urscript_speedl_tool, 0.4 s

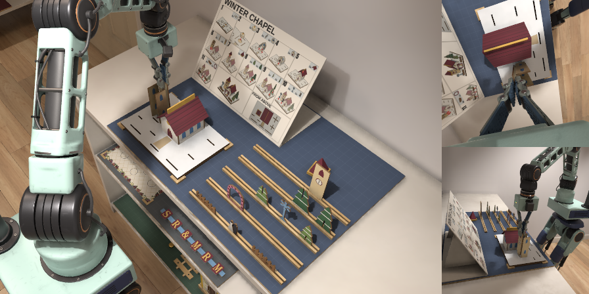R -173 930 1025, 0 100 0, -75 0 -66, 3. Base. Camera 1914, 0 77 64, 100 0 0

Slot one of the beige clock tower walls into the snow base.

speedl(in_tool([0.000, 0.004, 0.018, 0.00, 0.00, 0.00]), a=5)
rq_move(255)
set_base([0.000, 0.000, 0.000])
